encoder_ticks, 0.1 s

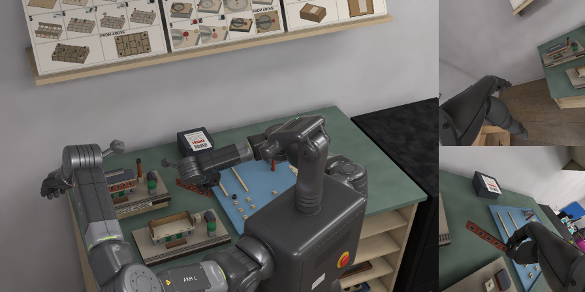R joints 78 19 -94 82 50 -112 134, 518 -163 114, 4 -10 -99, 29 -95 11, 0, tips 15 41 125, 23 55 125, 6 55 126, -10 41 59, -21 38 54. L joints 5 119 25 102 112 -76 23, 382 396 500, 0 0 -100, -100 0 0, 96, tips 15 12 123, 21 -106 124, 4 -106 125, -13 -107 122, -28 -104 102. Torso joints 395. Base. Camera -587 888 1454, 56 -57 -60, -71 -71 1
2937,2264,977,2986,2614,775,3576,0,15,41,125,23,55,125,6,55,126,-10,41,59,-21,38,54,2105,3399,2331,3203,3326,1185,2306,96,15,12,123,21,-106,124,4,-106,125,-13,-107,122,-28,-104,102,395,0,0,2048

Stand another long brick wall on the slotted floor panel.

3039,2247,866,3117,2662,847,3556,0,17,56,120,22,48,123,6,49,123,-10,41,58,-20,38,54,2104,3403,2333,3199,3329,1183,2305,96,15,12,123,21,-106,124,4,-106,125,-13,-107,122,-28,-104,102,393,0,0,2048
